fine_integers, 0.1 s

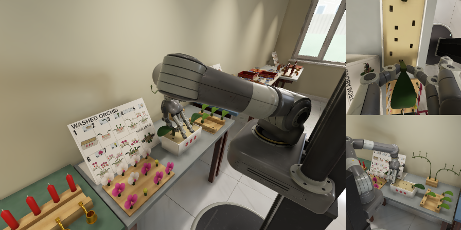R 509 28 143, -12 -7 -99, -99 -3 12, 11, tips 0 -18 175, 30 102 174, 0 16 177, -30 95 176. Base. Camera 24 621 642, 56 -67 -48, -76 -65 3
50903,2824,14304,21638,-20862,-497,1077,0,-1843,17467,3034,10179,17408,0,1564,17708,-3034,9504,17592,0,0,0

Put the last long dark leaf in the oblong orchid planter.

50771,3031,13693,21526,-21006,-663,30,0,907,16098,3034,10767,16954,0,-2743,15111,-3034,9466,17609,2,0,-5
